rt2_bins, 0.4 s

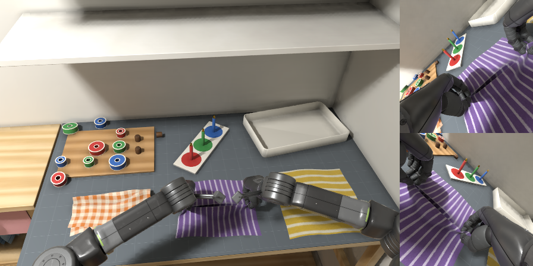R 631 -86 14, 0 0 -100, 99 15 0, 2, tips 16 39 122, 21 54 125, 4 59 124, -13 53 122, -28 90 109. L 634 105 14, 0 0 -100, -99 13 0, 0, tips 17 -47 120, 21 -62 124, 4 -63 124, -12 -61 121, -28 -73 109. Base. Camera 37 132 855, 74 -8 -67, -10 -100 1

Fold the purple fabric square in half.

0 128 128 142 128 128 128 255 128 129 128 128 127 128 128 127 128 128 127 129 128 128 128 128 128 142 128 128 128 255 128 128 128 128 128 128 128 128 128 128 129 128 128 129 128 128 128 128
